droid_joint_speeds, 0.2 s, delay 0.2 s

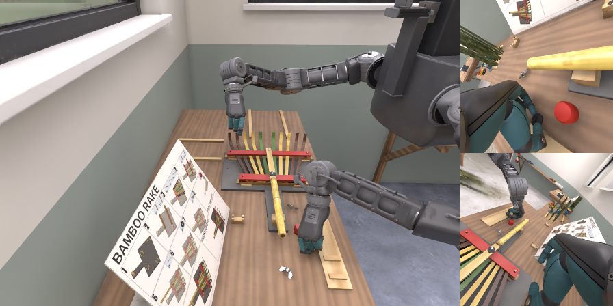R joints 73 20 -52 67 88 -85 -44, 622 -50 181, 0 0 -100, 9 100 0, 25, tips 16 19 106, 16 75 108, 6 43 74, -10 40 66. L joints 46 56 -60 113 40 -107 86, 458 324 -10, -34 6 -94, -68 -71 20, 8, tips 17 -29 107, 18 -62 108, 6 -43 67, -10 -40 59. Torso joints 277. Base. Camera 771 818 650, -11 -84 -54, -99 14 0

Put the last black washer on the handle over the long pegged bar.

[0.00, 0.00, 0.00, 0.00, 0.00, 0.00, 0.00, 0.74, 0.000, 0.000, 0.000, 0.000, 0.000, 0.000, 0.000, 0.000, 0.000, 0.000, 0.000, 0.000, 0.12, 0.02, 0.13, 0.14, 0.13, -0.20, -0.04, 0.96, 0.000, 0.000, 0.000, -0.001, 0.005, 0.001, 0.000, -0.005, -0.003, 0.000, 0.000, 0.000, 0.000, 0.000, 0.000, 0.00]
